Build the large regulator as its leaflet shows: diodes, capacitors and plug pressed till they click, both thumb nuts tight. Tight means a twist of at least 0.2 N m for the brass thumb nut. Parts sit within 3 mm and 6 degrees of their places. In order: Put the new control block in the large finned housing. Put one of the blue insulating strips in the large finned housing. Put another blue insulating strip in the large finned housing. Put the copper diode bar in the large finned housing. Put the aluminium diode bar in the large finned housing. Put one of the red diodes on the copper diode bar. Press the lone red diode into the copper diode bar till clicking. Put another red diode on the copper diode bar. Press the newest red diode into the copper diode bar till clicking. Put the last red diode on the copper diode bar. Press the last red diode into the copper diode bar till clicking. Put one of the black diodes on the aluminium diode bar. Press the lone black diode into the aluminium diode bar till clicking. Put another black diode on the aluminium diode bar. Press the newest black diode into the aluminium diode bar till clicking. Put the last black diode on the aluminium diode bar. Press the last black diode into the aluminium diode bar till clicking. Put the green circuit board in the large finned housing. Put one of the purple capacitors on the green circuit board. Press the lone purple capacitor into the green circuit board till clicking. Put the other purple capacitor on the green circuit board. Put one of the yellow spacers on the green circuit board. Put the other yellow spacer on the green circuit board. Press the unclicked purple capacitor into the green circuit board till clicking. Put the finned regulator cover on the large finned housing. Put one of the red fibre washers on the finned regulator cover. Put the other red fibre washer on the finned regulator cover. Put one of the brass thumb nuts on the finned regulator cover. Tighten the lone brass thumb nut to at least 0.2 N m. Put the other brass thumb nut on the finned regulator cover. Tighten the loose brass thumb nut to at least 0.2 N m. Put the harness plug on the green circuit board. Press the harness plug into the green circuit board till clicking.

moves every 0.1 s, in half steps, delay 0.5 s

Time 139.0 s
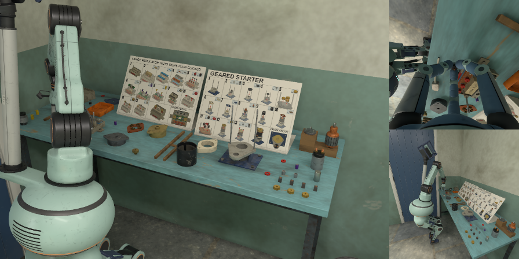C526 R356680640500600500556500583008t500489646i510506647m489506646e391561582

hold
hold
hold
hold
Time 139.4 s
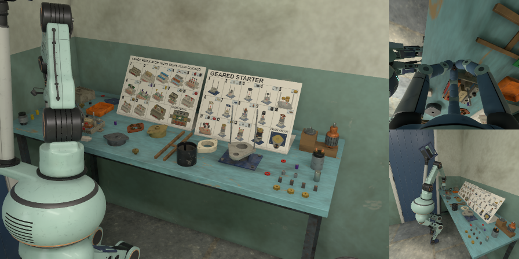C526 R347680648500600500556500583008t500489646i510506647m489506646e381561591

Ri491494494m510495495
hold
hold
R500482500
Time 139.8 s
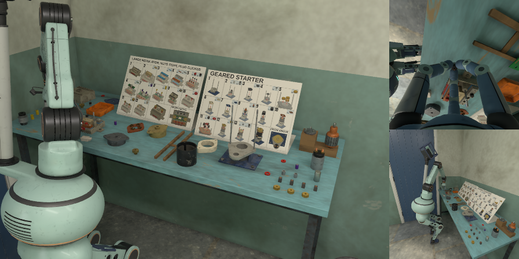C526 R346680649500600500556500583008t500489646i510506647m489506646e379561593

R504460502
R520436506
R544426510500502500500
R573446517500514500500
